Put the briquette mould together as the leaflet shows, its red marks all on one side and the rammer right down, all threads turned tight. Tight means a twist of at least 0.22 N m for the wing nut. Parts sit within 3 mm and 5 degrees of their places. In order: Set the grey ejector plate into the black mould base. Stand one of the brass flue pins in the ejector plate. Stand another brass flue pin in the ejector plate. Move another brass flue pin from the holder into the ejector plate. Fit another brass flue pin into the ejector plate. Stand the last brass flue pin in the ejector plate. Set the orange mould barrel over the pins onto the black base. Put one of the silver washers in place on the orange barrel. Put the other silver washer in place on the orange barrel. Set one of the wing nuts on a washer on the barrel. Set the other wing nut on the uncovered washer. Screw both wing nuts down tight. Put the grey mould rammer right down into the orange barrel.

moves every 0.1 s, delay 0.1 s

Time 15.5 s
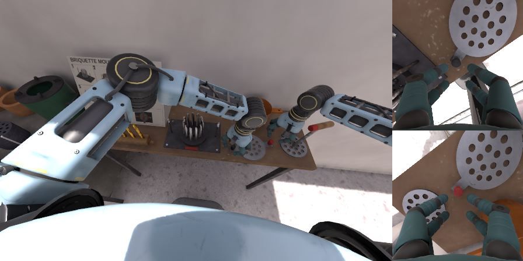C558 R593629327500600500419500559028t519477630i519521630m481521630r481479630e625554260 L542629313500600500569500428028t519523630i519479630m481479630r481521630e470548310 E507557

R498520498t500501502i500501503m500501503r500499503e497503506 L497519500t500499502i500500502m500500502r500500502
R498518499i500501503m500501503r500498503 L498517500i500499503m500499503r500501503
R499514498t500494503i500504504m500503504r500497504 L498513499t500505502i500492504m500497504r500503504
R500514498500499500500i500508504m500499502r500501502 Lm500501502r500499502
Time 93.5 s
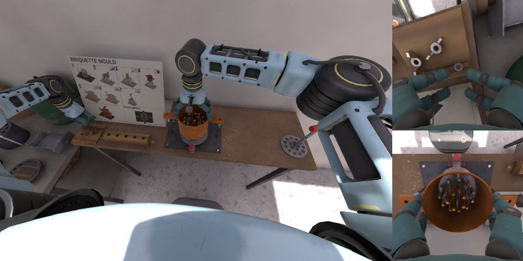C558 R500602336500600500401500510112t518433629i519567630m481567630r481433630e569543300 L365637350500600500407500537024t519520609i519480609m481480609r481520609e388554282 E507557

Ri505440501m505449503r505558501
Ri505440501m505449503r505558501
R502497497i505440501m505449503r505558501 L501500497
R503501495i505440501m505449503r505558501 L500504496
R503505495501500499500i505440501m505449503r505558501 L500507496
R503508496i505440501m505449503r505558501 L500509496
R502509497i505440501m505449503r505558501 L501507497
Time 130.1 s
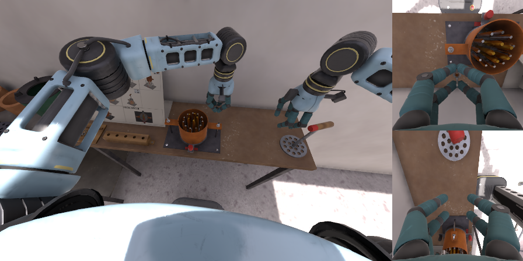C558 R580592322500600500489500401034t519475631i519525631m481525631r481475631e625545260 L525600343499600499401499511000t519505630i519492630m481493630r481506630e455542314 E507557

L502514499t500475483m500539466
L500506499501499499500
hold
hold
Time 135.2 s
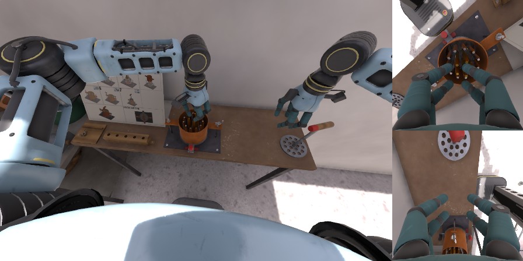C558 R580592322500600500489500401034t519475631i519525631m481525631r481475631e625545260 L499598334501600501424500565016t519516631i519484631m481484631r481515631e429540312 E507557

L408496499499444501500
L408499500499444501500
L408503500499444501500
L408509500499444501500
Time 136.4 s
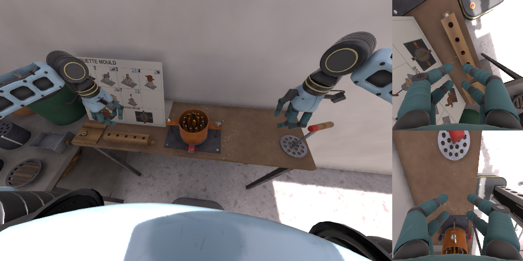C558 R580592322500600500489500401034t519475631i519525631m481525631r481475631e626545260 L415608335501600500454501411016t519516631i519484631m481484631r481515631e380550268 E507557

L409521499500446501500
L411521499500446501500
L414522499500448501500
L426528499500455501500
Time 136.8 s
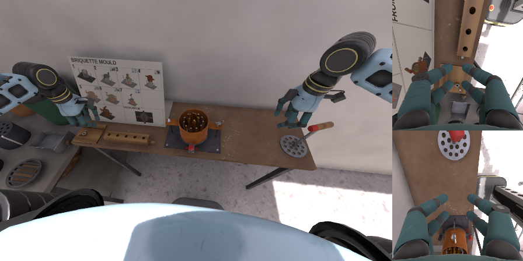C558 R580592322500600500489500401034t519475631i519525631m481525631r481475631e626545260 L387615336501600500510500401016t519516631i519484631m481484631r481515631e378551260 E507557

L441535499500464502500
L461537499500476502500
L477535499500486502500
R501500499 L490525499
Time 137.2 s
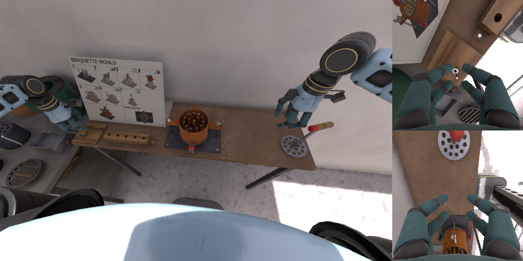C558 R580592322500600500489500401034t519475631i519525631m481525631r481475631e626545260 L369625336501600500546499411016t519516631i519484631m481484631r481515631e379552261 E507557

L496515499
L499506499
hold
hold
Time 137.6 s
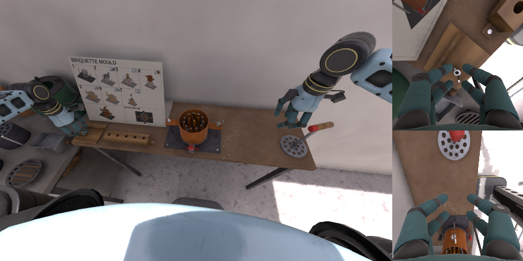C558 R580592322500600500489500401034t519475631i519525631m481525631r481475631e626545260 L368631336500600500549500413016t519516631i519484631m481484631r481515631e379553263 E507557

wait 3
L501499499
L502499499
hold
L502499499
hold
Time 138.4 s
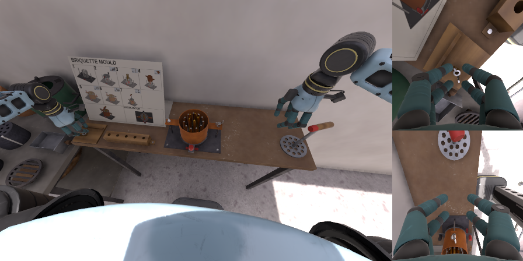C558 R580592322500600500489500401034t519475631i519525631m481525631r481475631e626545260 L368631336500600500549500413016t519516631i519484631m481484631r481515631e379553263 E507557

hold
hold
L497505498500484500500
L494511496500471500500
L494514496500471500500
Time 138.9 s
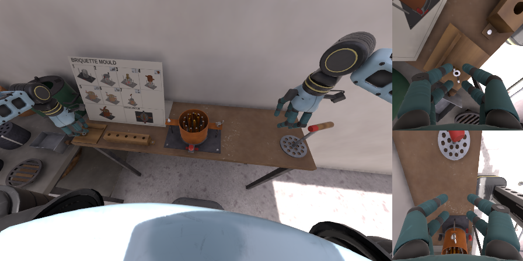C558 R580592322500600500489500401034t519475631i519525631m481525631r481475631e626545260 L368631336500600500552500414016t519516631i519484631m481484631r481515631e379553263 E507557

L496512497t500496500i500505500m500505500r500496500
L498508498501492500500
L500504499i500505500m500505500r500496500
L501502499t500496500i500505500m500505500r500496500
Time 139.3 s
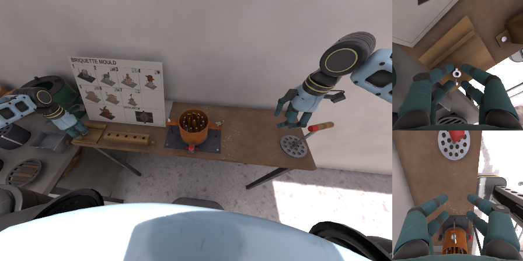C558 R580592322500600500489500401034t519475631i519525631m481525631r481475631e626545260 L366635335500600500571500430010t519513631i519487631m481487631r481513631e379554264 E507557

Lt500496500i500505500m500505500r500496500
Li500505500m500505500r500496501
Lt500496501i500505500m500505500r500496501
Lt500495498i500509496m500509496r500492496
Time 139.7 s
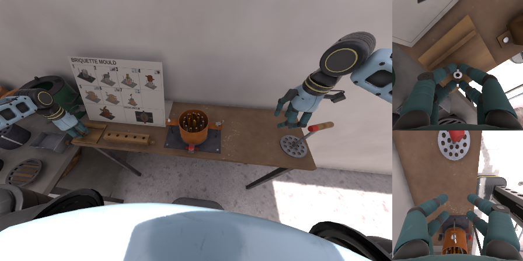C558 R580592322500600500489500401034t519475631i519525631m481525631r481475631e626545260 L366636335500600500572500430002t519509631i519491632m481492632r481510632e379554264 E507557

Lt500484491i500526484m500526484r500475484
L500496499t500475482i500538469m500538469r500462469
L500491499t500473481i500540465m500540465r500460466
L501486499
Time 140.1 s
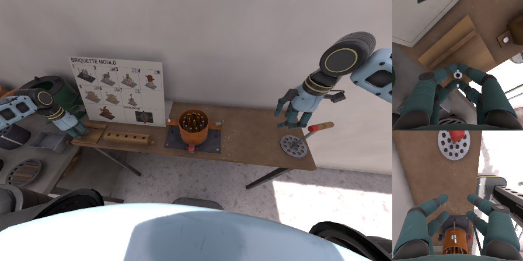C558 R580592322500600500489500401034t519475631i519525631m481525631r481475631e626545260 L366636335500600500572500430000t519507629i519494631m481494631r481507630e379554264 E507557

L501484499
L501486499
L501490499
L501494499
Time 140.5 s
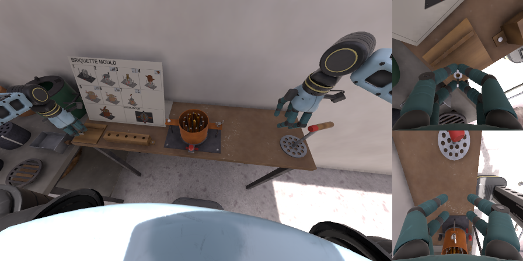C558 R580592322500600500489500401034t519475631i519525631m481525631r481475631e626545261 L366631335500600500572500430000t519507629i519494631m481494631r481507630e379553263 E507557

hold
hold
hold
R487501501500500503500 L504485499500499500500
R472502504500500506500 L511471498500498500500
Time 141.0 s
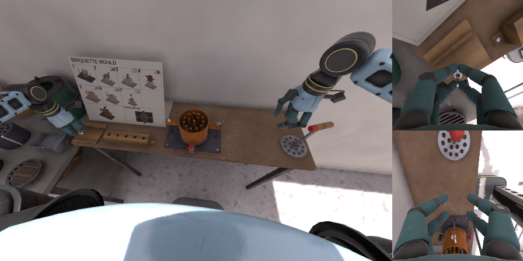C558 R580592322500600500489500401034t519475631i519525631m481525631r481475631e626545260 L366631335500600500572500430000t519507629i519494631m481494631r481507630e379553262 E507557

R458502506501500509500 L530463497500493500500
R451502507501500510500 L551464497500488500500
R448503508502500511500 L569468496499484500500
R447504508502500511500 L578472495499482500500
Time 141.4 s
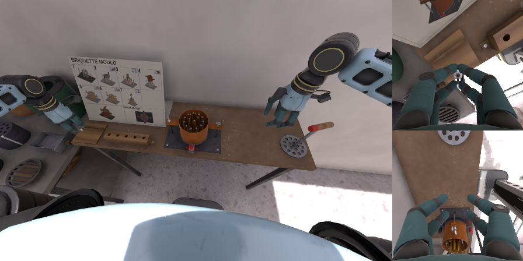C558 R569593324493600501489500401034t519475631i519525631m481525631r481475631e623546266 L373622335500600501576500435000t519507629i519494631m481494631r481507630e378552259 E507557

R447504508502500512500e484501524 L583475494499481500500
R447503508501500512500 L584477494500480500500
R447503508501500512500 L585477494500480499500
R446503508502500512500 L586478494500480499500
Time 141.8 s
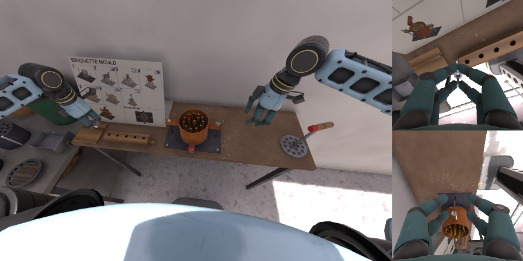C558 R552594327481598502489500401034t519475631i519525631m481525631r481475631e618547273 L398613334499600500587501451000t519507629i519494631m481494631r481507630e378551260 E507557

R446503508502500512500 L586477494500480499500
R447504508502500512500 L586478494499480499500
R452509508502500511500e480508520 L586479494499480499500
R458515506502500509500e482509517 L587481494500480499500
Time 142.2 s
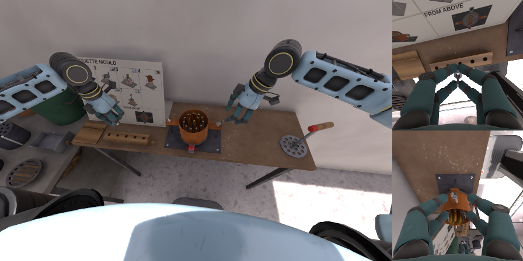C558 R535596330470595503489500401034t519475631i519525631m481525631r481475631e612549281 L424606332499600500596501471000t519507629i519494631m481494631r481507630e381551269 E507557

R471520504501500507500e489506511 L587485493500480499500e532488555
R483522502e492511507 L587489493500480499500e537488555
R492517501 L584495493500481499500e543490554
R497511499 L577501494500483499500t500475484m500540465e544494548
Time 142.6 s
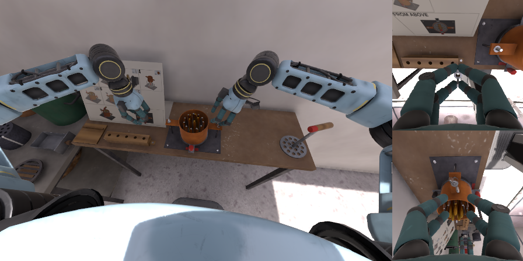C558 R524601332462592504489500401034t519475631i519525631m481525631r481475631e607551285 L451602331499600500600501492000t519507629i519494631m481494631r481507630e390549286 E507557

L558510495500487499500
L538516496500491499500
R500500499 L519515497
L509511498
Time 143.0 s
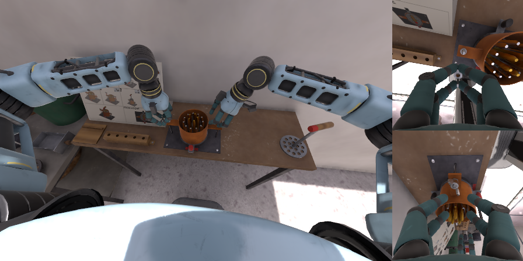C558 R522604332461592504489500401034t519475631i519525631m481525631r481475631e606553285 L471603330499600500600501508000t519507629i519494631m481494631r481507630e401548299 E507557

hold
hold
hold
hold
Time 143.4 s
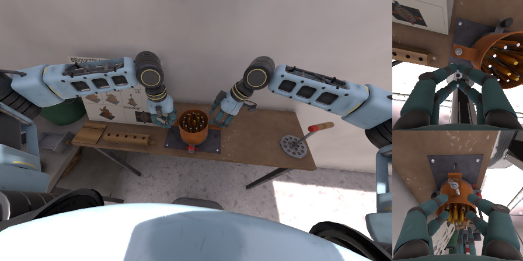C558 R523604332461592504489500401034t519475631i519525631m481525631r481475631e607553285 L474606330500600500599500510000t519507629i519494631m481494631r481507630e403549300 E507557

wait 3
L500500508
L499501516
L498502524
L498503525
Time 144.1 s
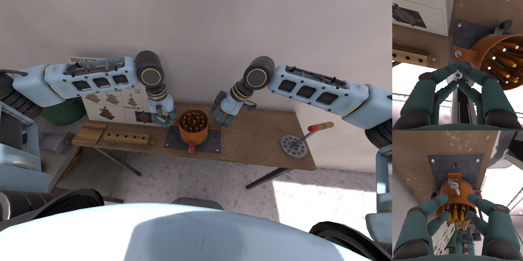C558 R523604332461592504489500401034t519475631i519525631m481525631r481475631e607553285 L473606332500600500599500510000t519507629i519494631m481494631r481507630e404549301 E507557

L498502520
L499502513
L500502506
L500503502
